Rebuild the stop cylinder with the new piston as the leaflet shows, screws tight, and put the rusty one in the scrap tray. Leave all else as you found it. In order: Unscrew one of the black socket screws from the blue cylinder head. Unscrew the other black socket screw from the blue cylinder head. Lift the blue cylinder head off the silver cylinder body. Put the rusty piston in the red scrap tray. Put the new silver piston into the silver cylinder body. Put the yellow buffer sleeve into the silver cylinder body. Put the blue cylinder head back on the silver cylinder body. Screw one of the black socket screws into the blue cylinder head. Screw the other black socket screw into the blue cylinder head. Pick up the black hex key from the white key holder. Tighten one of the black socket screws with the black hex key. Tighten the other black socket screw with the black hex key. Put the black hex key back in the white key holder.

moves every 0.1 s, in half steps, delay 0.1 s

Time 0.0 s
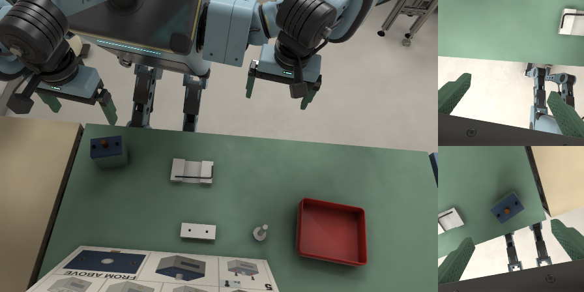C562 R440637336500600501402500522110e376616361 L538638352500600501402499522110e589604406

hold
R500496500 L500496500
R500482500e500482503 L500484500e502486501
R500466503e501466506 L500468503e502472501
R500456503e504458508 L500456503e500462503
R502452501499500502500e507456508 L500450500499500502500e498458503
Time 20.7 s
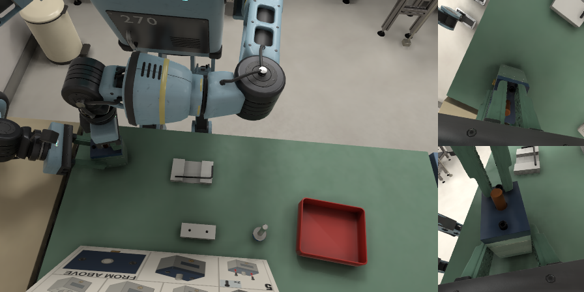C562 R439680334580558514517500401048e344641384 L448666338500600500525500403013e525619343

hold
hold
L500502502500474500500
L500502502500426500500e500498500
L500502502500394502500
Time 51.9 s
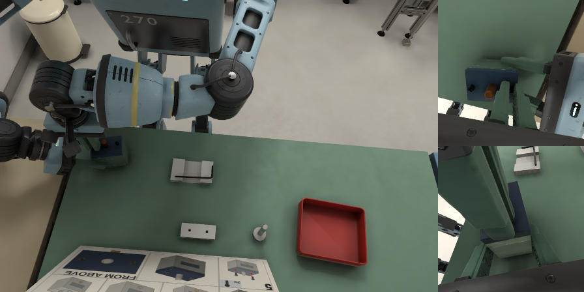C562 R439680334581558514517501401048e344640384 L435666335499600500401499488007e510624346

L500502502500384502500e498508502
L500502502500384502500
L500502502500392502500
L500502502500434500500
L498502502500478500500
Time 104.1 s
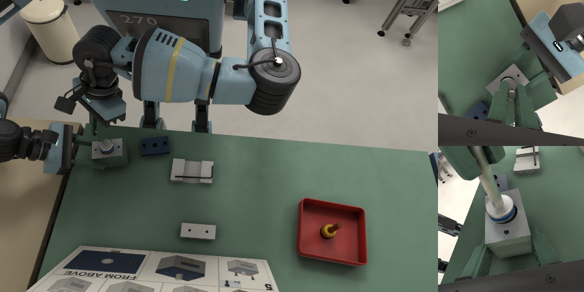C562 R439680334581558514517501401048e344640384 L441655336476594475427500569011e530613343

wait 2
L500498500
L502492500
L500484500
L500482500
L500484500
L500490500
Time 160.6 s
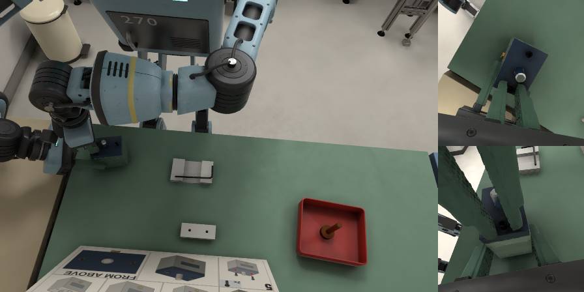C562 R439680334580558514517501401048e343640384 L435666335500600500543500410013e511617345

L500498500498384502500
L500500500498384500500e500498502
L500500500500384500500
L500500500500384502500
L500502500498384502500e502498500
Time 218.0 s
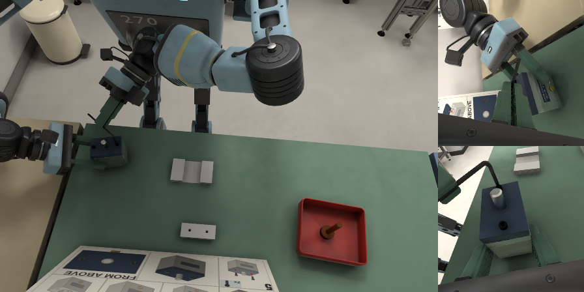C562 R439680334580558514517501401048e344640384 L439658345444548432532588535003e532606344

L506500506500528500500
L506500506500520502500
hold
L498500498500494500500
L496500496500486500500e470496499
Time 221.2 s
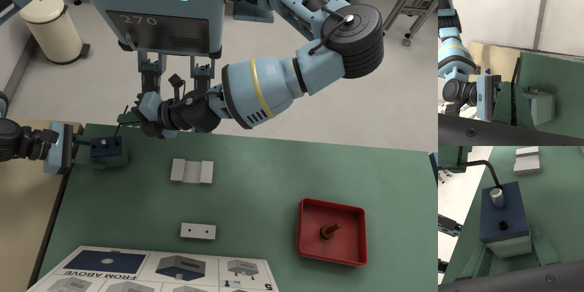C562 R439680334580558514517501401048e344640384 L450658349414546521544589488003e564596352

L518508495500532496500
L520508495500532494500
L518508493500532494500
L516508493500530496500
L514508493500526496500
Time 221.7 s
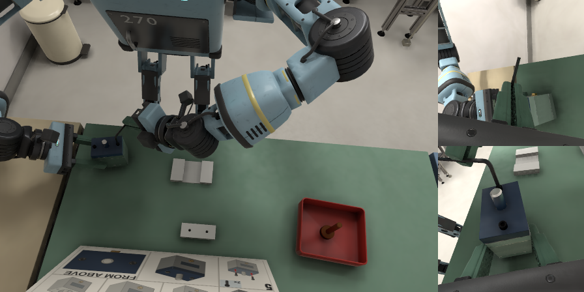C562 R439680335581557514516501401048e344640384 L454658348424546546539589475003e559597350

L514508493500522496500
L512508492500518498500
L512508492500514498500
L510508494498508496500
hold
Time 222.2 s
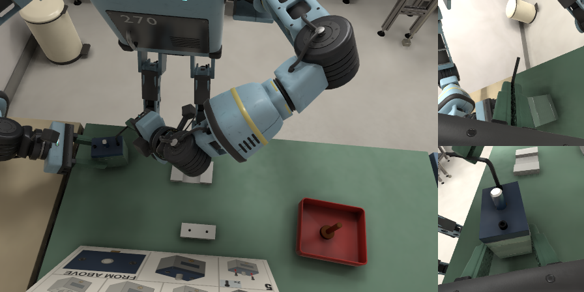C562 R439680335581558514516501401048e344640384 L456658347433546559533589469003e553599348

hold
R496510498 L510508492500514498500
L514508489500526496500
L513506486500526496500
L512506488498522498500
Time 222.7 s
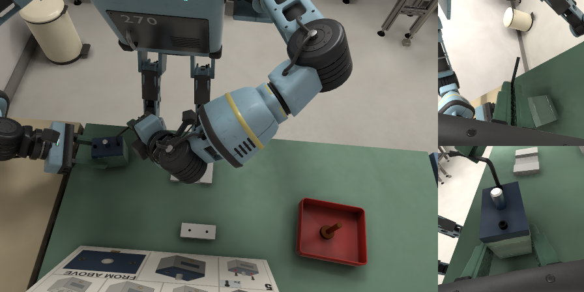C562 R439680335581557513516501401048e344640384 L457658346440546566530589466003e549600347

hold
L506506492498506498500
hold
hold
L508506488498514498500
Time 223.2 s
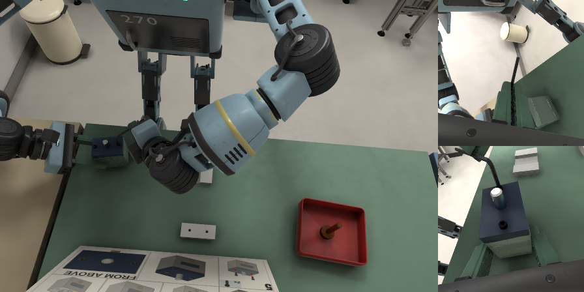C562 R440680334581557513516501401048e344640384 L457658346447546571527589463003e545602345

L513506484498524498500
L511506484498526498500
L511504486498522498500
L508504488
hold
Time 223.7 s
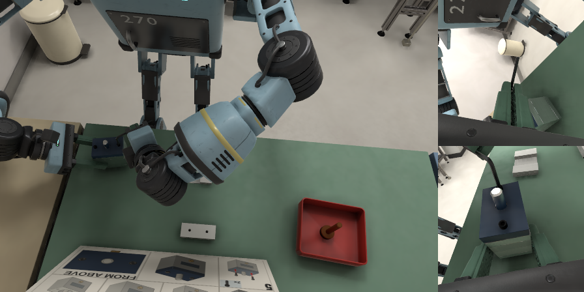C562 R440680334581557513515501401048e344640384 L459658344460546579521589459003e538605344

hold
hold
L507504486496516498500
L509504482498526498500
L507502482498526498500
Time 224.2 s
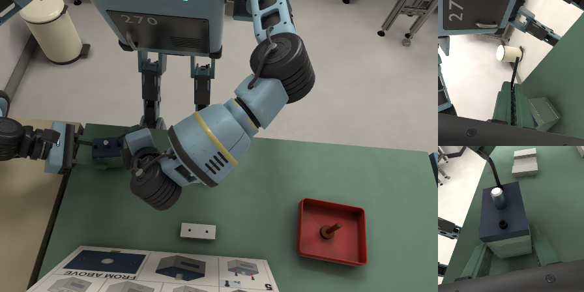C562 R440680334581557512515500401048e344640384 L459658343467546582518589457003e535605344

L509502482496522500500
L507502486496512500500
hold
L504504490498502500500
hold
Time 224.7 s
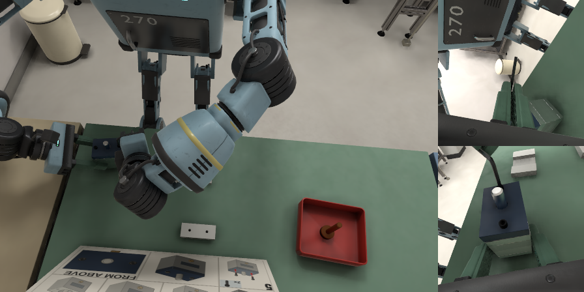C562 R440680334581557512514500401048e344640384 L460658342477546586513589456004e527608343

hold
L498504496496486500500e522482501
L494504504496472502500
L492504510496468502500
L492504512498470500500
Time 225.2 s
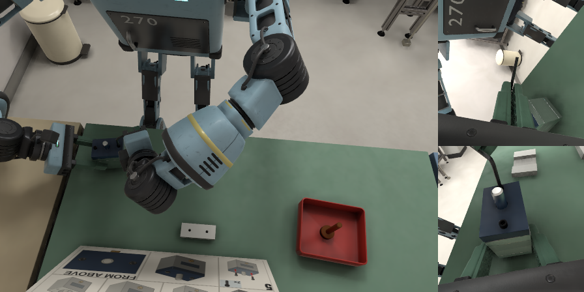C562 R440680334582556512515499401048e343641384 L459658343466546582518589457003e532606344

L494502508500482500500
hold
hold
L496484498500494498500
L492466498498488496500
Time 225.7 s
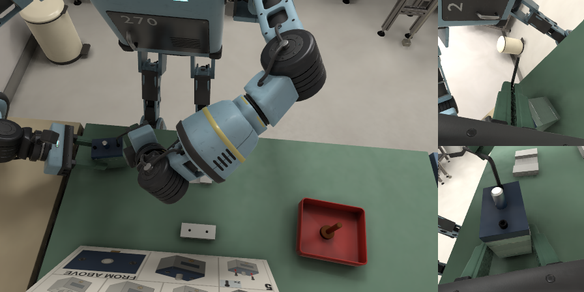C562 R439680334581557513517500401048e344641384 L459658344457547577523588459003e539603344

L478460499494472492500e523448515
Re500500500 L462466505494456490500e527438521
L450480506494446488500
L442494506496438488500
L436498506498434492500
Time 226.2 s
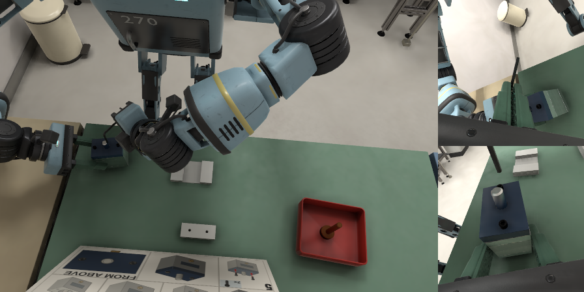C562 R439680334581557514517500401048e344641384 L449650345438555556545583469003e545591348

L438498506498434496500
L438498506500432500500
L442498504502434502500
L456506502504444504500
L470516501502456506500
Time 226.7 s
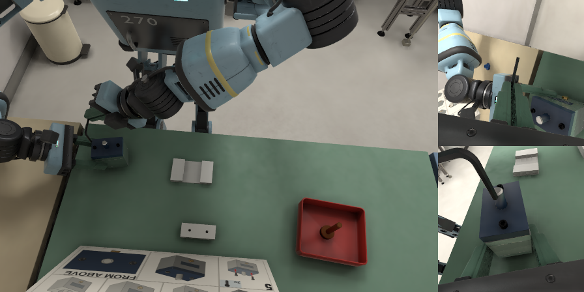C562 R439680334581557514517500401048e344641384 L433650347418557511557582503003e544580353

L486522497502468506500
L496522496502478504500
L498514498
L498506500500498500500
hold
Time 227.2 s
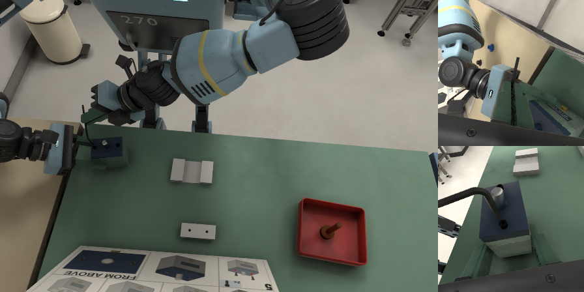C562 R439680334581557514517500401048e344641384 L431655347416554493553583517003e542584351

hold
hold
L500504500500500504500
L500506500498500510500
L502508498
L502510498498502506500
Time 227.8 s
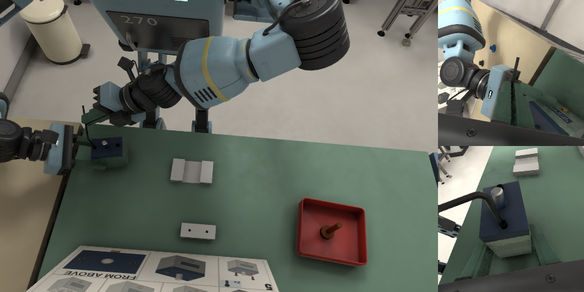C562 R439680334581557514517500401048e344641384 L431656347414551492549586516003e544588349

L500508500
L500506500
L498506500
L498506500
hold
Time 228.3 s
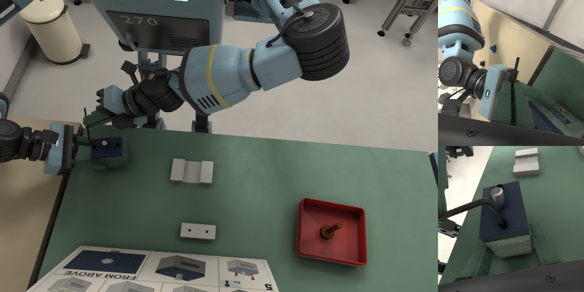C562 R439680334581557514517500401048e344641384 L431658346413549493548587515003e546593348

hold
hold
L504502502502508500500
L508502502502518498500
L510502502500526498500
L512502502500530500500
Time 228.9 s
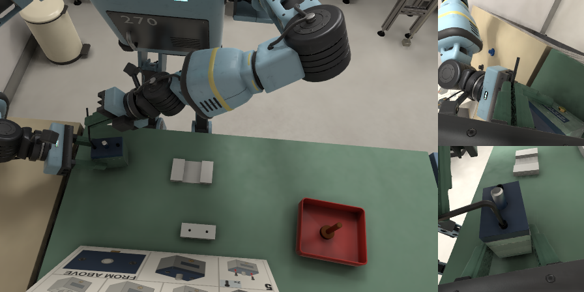C562 R439680334581557514517500401048e344641384 L432658347413549499549586512003e547593348

L514504503500532500500
L516504503500532498500
L516504501502532498500
L516506501502532498500e490500498
L516506499500532496500e482498497
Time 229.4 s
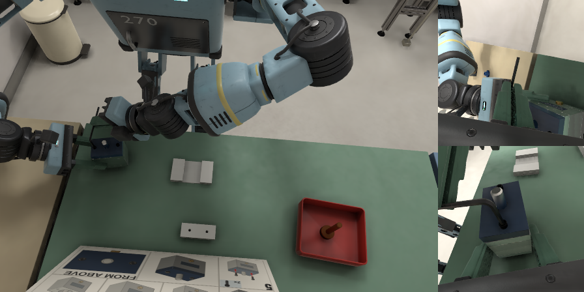C562 R439680334581557514517500401048e344641384 L436658347416548525549587497003e549597347

L516506499500532496500
L516506497500532496500
L516506495500532496500
L518506495500534498500
L518506493500534498500
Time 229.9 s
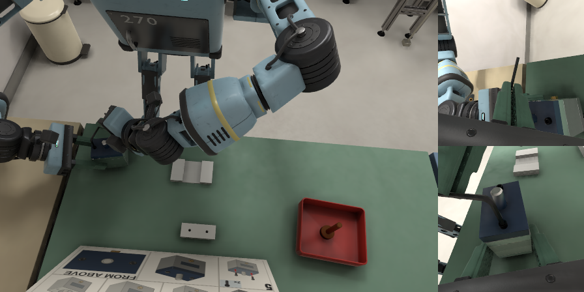C562 R439680334581557514517500401048e344640384 L439658346428548550546587482003e544599346

L516506493500532496500
L516506491500532496500
L516506491500534496500
L516506489498534496500
L517506487498532498500
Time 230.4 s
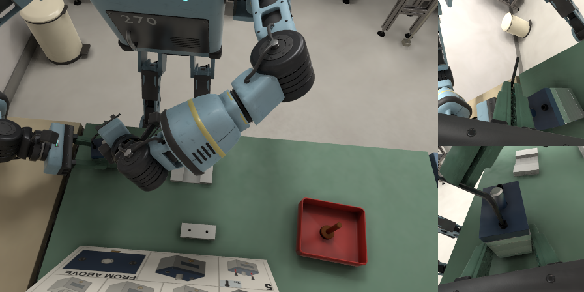C562 R439680334581557514517500401048e344640384 L443657345447548570538587469003e533605344

L515504487498532498500
L515504485498532496500
L513504484498530496500
L511504484498526498500
L511504484498522498500
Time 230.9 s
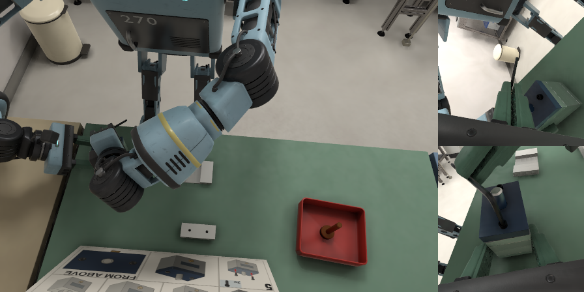C562 R439680334581557514516500401048e344641384 L445658342470548583527587459003e518611344

L509504486498518498500
L509504486498514498500
hold
hold
hold
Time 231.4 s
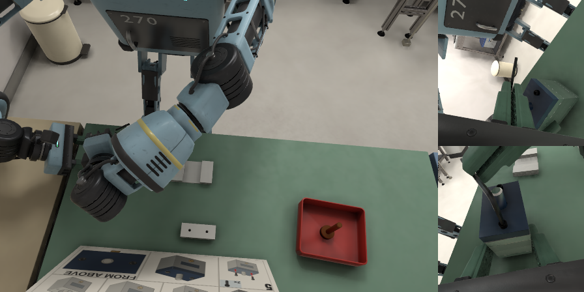C562 R439680334581557514516501401048e344640384 L446658341483547587520588456003e508615346

L500504496496492500500
L496506502496482500500
L494506504498478500500e546474492
L492504506498478500500
L492502504498486498500
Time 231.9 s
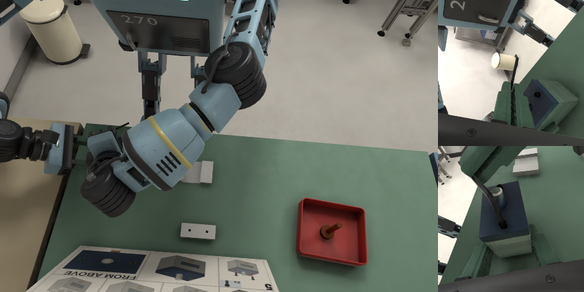C562 R439680334581557513516500401048e344641384 L446658342474548584524587458003e515612345

hold
hold
hold
L496504498500498500515
L496504498500498500513
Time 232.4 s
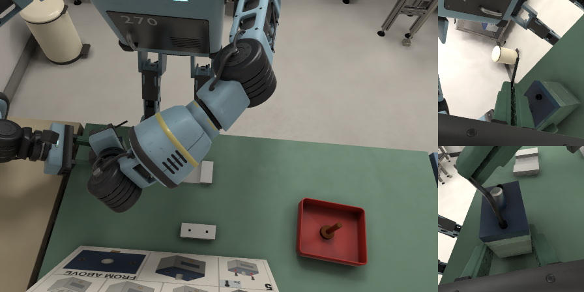C562 R439680334581557514517500401048e344641384 L445658342470549582527587459003e518610344

hold
hold
hold
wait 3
L500502500498490508500
L498502502495478518500
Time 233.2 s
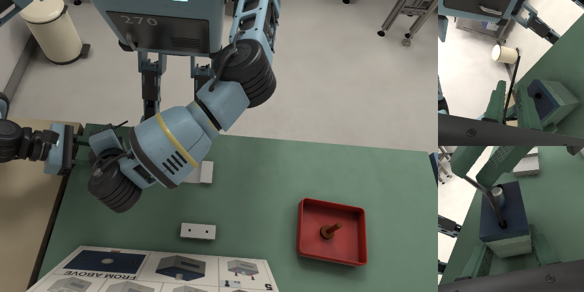C562 R439680334581557514517500401048e344641384 L445658342469549582528587459016e518610344

L500502502493472520500
L500502504493472520500
L498502504495472522500
L498502502495472520500
L498502504495476516500
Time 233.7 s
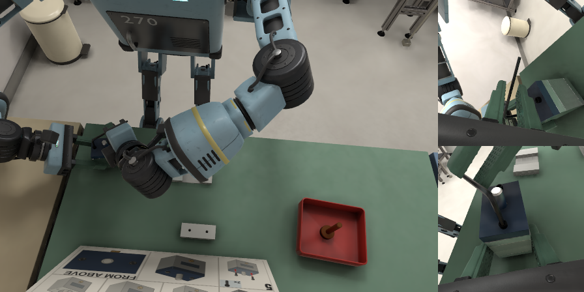C562 R439680334581557514517500401048e344641384 L444659343442545569522589460016e538609343

L496504506495482514500
L496504504498490508500
hold
hold
L498500498500500500484
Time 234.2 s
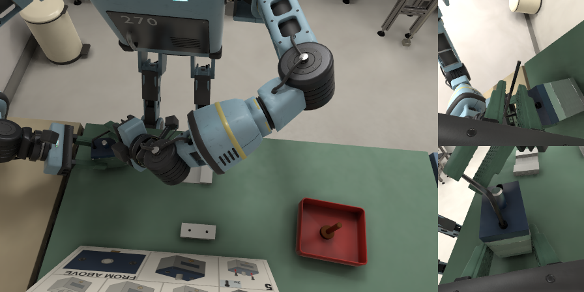C562 R439680334581557514517500401048e344641384 L444659344429540558519590461016e548611344

hold
hold
hold
hold
hold
L498490500500488496500e508474504
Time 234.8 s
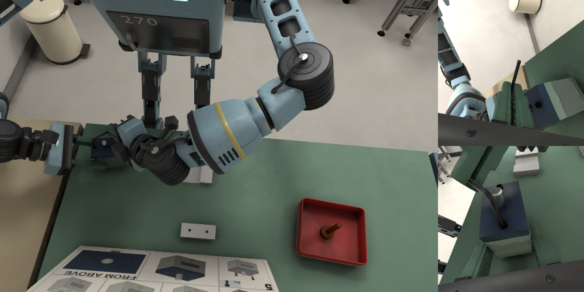C562 R439680334581557514517500401048e344641384 L444659344429540558519590461003e547611344

L492480500500474492500
L484482501500460488500
L474492505500448488500
L472496505502442490500
L472496505504442492500
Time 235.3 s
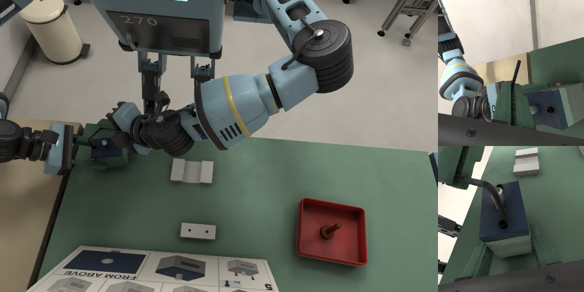C562 R439680334581557514517500401048e344641384 L439656345418547532539588472003e552600347

L470494503504442494500
L472494503504444496500
L474494503504444500500
L478494501502450502500
L486498499502460504500
